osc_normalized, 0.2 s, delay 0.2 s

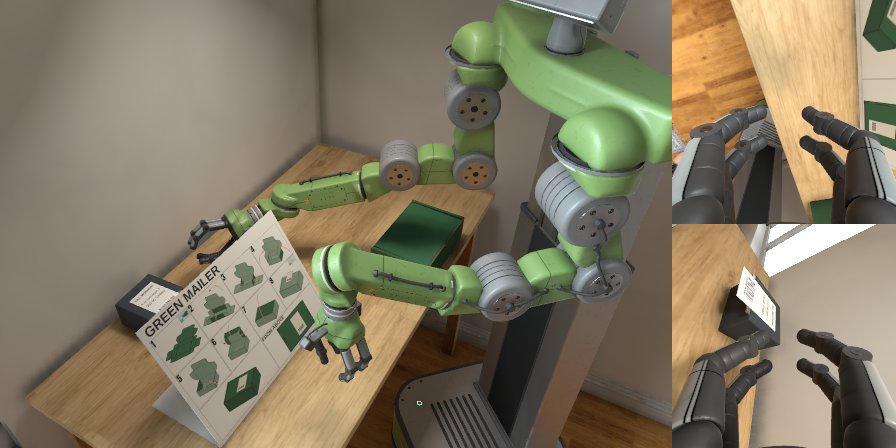R 721 -288 137, 94 23 -25, 31 -29 91, 27, tips 18 -22 147, 18 21 147, -18 22 147, -18 -22 147. L 480 147 159, 0 0 -100, 46 -89 0, 36, tips 18 26 146, 18 -26 146, -18 -26 146, -18 26 146. Base. Camera 654 790 1042, -20 -75 -63, -96 27 -1

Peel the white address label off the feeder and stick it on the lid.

[0.012, 0.110, -0.082, 0.138, -0.020, 0.222, 0.56, 0.000, 0.000, 0.000, 0.000, 0.000, 0.000, 0.000, 0.000, 0.000, 0.000, 0.000, 0.000, 0.000, 0.000, 0.000, 0.000, 0.000, 0.000, 0.44, 0.000, 0.000, 0.000, 0.000, 0.000, 0.000, 0.000, 0.000, 0.000, 0.000, 0.000, 0.000, 0.002, -0.001, 0.000]
